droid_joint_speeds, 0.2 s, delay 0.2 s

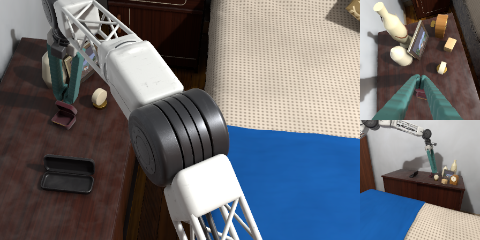R joints 56 52 53 0 58 -130, 740 -1006 85, 17 -24 -96, -94 25 -23, 0. Torso joints 186. Camera 383 8 1154, 1 -67 -75, -99 -8 6

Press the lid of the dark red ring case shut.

[-0.06, -0.09, 0.26, -0.02, -0.17, 0.07, 1.00, 0.000]
